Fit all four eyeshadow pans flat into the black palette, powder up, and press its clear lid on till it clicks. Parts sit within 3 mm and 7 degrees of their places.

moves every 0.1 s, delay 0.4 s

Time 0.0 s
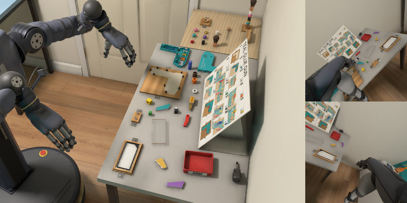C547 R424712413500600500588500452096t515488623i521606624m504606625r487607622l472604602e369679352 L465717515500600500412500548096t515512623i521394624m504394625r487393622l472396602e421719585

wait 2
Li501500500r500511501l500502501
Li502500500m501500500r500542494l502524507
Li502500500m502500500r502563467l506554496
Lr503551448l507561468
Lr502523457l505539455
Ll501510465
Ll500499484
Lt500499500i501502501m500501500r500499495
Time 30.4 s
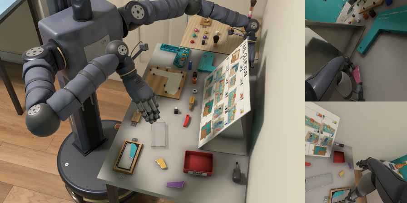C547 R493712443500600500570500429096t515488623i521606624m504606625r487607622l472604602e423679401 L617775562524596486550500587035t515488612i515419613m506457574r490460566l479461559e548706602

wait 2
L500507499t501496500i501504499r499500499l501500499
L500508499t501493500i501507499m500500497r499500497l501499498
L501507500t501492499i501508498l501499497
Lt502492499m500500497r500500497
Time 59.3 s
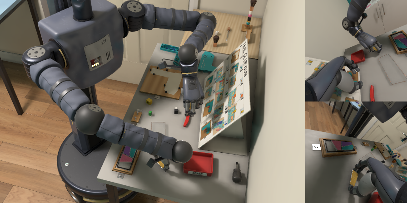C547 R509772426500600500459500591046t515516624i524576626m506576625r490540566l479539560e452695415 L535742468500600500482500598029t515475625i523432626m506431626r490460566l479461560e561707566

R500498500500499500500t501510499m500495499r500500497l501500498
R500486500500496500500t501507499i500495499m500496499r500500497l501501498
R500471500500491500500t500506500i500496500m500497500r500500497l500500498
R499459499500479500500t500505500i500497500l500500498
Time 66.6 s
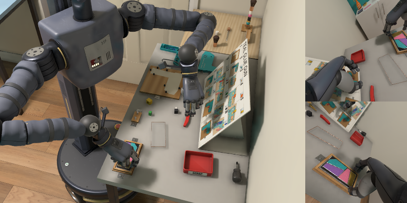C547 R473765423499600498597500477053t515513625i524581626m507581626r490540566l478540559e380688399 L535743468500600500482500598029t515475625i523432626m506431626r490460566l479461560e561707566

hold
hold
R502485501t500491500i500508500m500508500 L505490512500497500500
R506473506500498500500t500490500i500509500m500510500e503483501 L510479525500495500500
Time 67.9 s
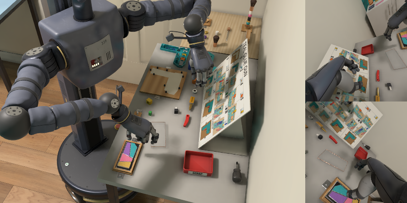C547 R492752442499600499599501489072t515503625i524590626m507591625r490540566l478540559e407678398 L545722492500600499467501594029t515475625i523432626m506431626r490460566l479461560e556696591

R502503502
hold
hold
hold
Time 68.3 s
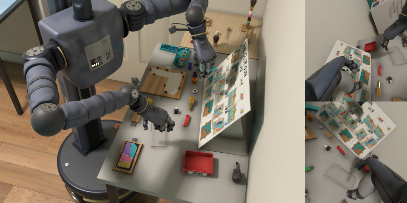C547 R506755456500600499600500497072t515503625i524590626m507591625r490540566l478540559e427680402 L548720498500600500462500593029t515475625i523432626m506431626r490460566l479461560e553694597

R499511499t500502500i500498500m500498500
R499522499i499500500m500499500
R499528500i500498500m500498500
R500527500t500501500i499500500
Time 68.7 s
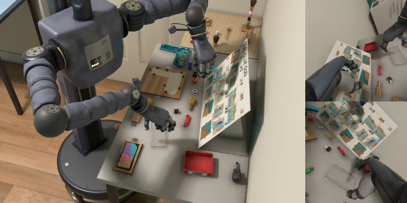C547 R506756456500600500600500498072t515503625i524590626m507591625r490540566l478540559e428681402 L547720498500600500463500593029t515475625i523432626m506431626r490460566l479461560e553695597

R500521500i500499500
R500515500t500502500i500501500
R500509500t500501500i500499500
R500505500t500501500i500501500m500499500
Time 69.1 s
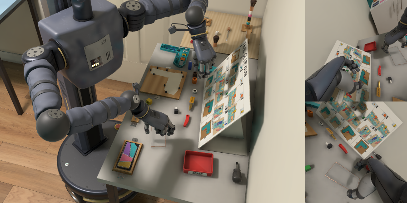C547 R506762456500600500600500498070t515504625i524589626m507590626r490540566l478540559e428687402 L547720498500600500463500593029t515475625i523432626m506431626r490460566l479461560e553695597

R500502500t500499500i500499500m499500500
R500501500
hold
hold
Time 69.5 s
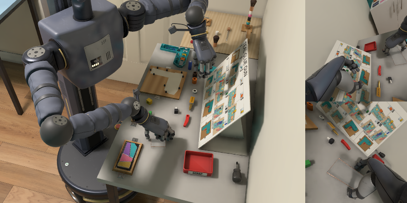C547 R506771456500600500600500498068t515506625i524589626m507589626r490540566l478540559e429693402 L547720498500600500463500593029t515475625i523432626m506431626r490460566l479461560e553695597

Rm501500500
hold
Rt500504500i500497500m500496500
R500500500m500495500
R500501500t500504500i500497500m500495500
Rt500504500i500496500m500495500
R500500500t500504500m500495500
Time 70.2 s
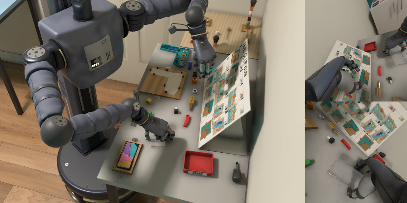C547 R506771456500600500600500498068t515505625i524588626m507588626r490540566l478540559e429693402 L547720498500600500463500593029t515475625i523432626m506431626r490460566l479461560e553695597

Rt500504500i500496500m500495500
Rt500499500i500496500m500500499
Ri500496500
Rt500503500i500500499m500497500
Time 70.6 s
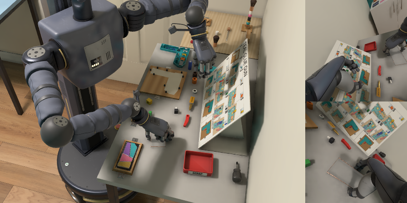C547 R506772456500600500600500498058t515510625i523583626m506582626r490540566l478540559e429693402 L547720498500600500463500593029t515475625i523432626m506431626r490460566l479461560e553695597

Rt501511499i500498499m500494499r500501498l501500499
Rt501518499i500495500m500492499r500500497l501500497
Rt501517498i499493500m500492498r500500497
Rt500517498i499492499m500490498r500500497
R500497500r500500497l500500498
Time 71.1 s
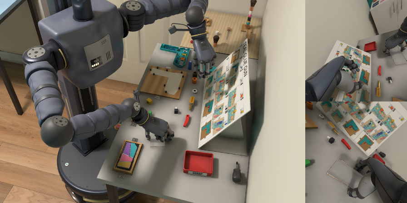C547 R506772456500600500600500498058t515508625i524580626m506581625r490540566l478540559e429693402 L547720498500600500463500593029t515475625i523432626m506431626r490460566l479461560e553695597

R500484500t500516498r500500497l500500498
R499469499r500500497l500501498
R494454495500502501500e489463499
R486449489500505501500i500493500r500501497l500501498e476460496
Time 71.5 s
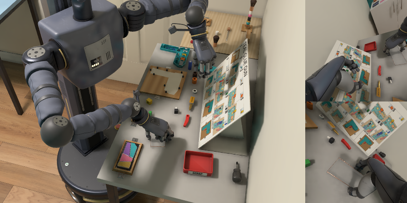C547 R506772456500600500600500498054t515511624i523581625m506580625r490540562l479540556e429693402 L547720498500600500463500593029t515475625i523432626m506431626r490460566l479461560e553695597

R471465475500507500500e457474492
R457487463500509500500
R449498456501510500500r499501499l500501498
R450502456501510500500
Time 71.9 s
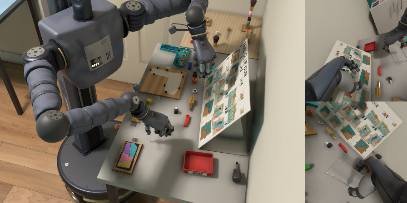C547 R505760455500600500600500497054t515511624i523580625m507580625r490540559l479540554e427684401 L548720498500600500463500593029t515475625i523432626m506431626r490460566l479461560e553694597

R458513464500509501500
R469525473499508501500t501516498m499491498r500502499e461516502
R483531485499505501500e482516500
R495529495e499515498
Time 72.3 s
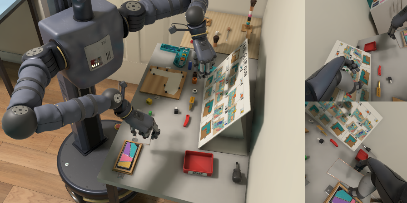C547 R489751441500600500599500484054t515511624i524580626m507580625r490541557l478541552e403679398 L547720498500600500463500593029t515475625i523432626m506431626r490460566l479461560e553695597

R500518500500501500500e504509498
R500507501
hold
hold
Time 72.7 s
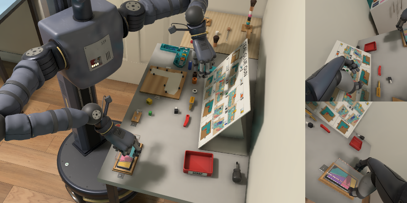C547 R475759429500600500596500473054t515511624i524580626m506580625r490543556l478542551e384685398 L547720498500600500463500593029t515475625i523432626m506431626r490460566l479461560e553695597

hold
R496502499498500494500
R492505499497500488500
R493507500498500491500
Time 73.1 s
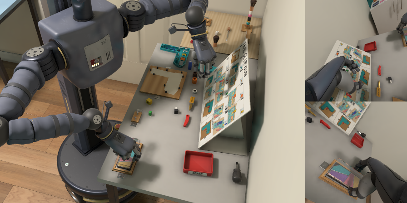C547 R475764429500600500596500472054t515511624i524580626m506580625r490543556l478542551e386688398 L547720498500600500463500593029t515475625i523432626m506431626r490460566l479461560e553695597

R497507500e492512502
R500506500500500499500e496509501
R501504500e497507501
R504502500e502504499
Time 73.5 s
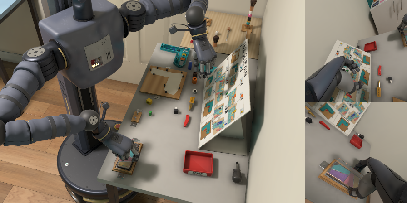C547 R474765429508600498596491472054t515511624i524580626m506580625r490543556l478542551e380692399 L548720498500600500463500593029t515475625i523432626m506431626r490460566l479461560e553695597

R507501499
R507501502501500501500
R505501505502500502500
R504501505501500504500
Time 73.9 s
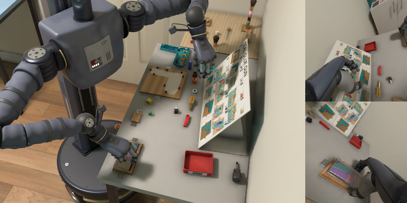C547 R474768429512599497595488472054t515511624i524580626m506580625r490543556l478542551e378696399 L548720498500600500463500593029t515475625i523432626m506431626r490460566l479461560e553695596

R504501502501500505500
R503501501502499505500t503517499i499496499
R501501500502499504500 L501500501
R497501498
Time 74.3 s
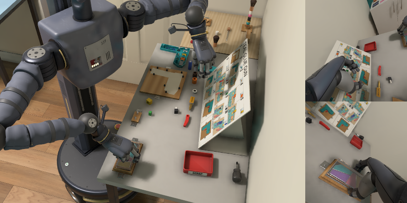C547 R476768430510599499596490472054t514510624i524579626m506579625r490543556l478542551e381696399 L547720498500600500463500593029t515475625i523432626m506431626r490460566l479461560e553695597

R493501496
R493501496
R496501498500501501500i500493500
R501501500499501502500
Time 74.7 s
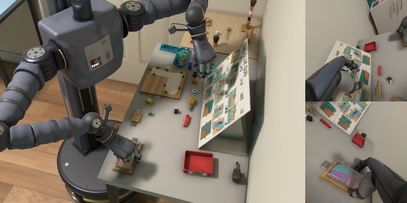C547 R476769430504600500596497473054t514509624i523579625m506579625r490543556l478542551e385694398 L547720498500600500463500593029t515475625i523432626m506431626r490460566l479461560e553695597

R504501502499501503500 L499500499
R503500501
R501500500
hold
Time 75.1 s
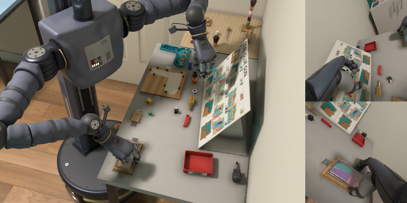C547 R474769429503600501596498473054t516512624i524582625m506581625r490543556l478542551e382694398 L548720498500600500462500593029t515475625i523432626m506431626r490460566l479461560e553695597

hold
Rt500508500i500497500m500495500
Rt499500500i500499500m500499500 L501500500
Rt500499500i500502500m500502500
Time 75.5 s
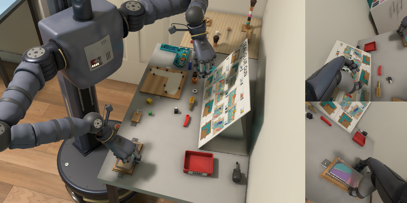C547 R475769430500600500596500472054t515511624i524580626m506580625r490543556l478542551e385693398 L547720498500600500463500593029t515475625i523432626m506431626r490460566l479461560e553695597

Rt500498500i500503500m500503500
Rt500497500i500504500m500504500
Rt500496500i500504500m500504500
Rt500498500m500504500
Ri500502500m500503500r500499502l500499501
R500496500t500501500r500498506l501498505
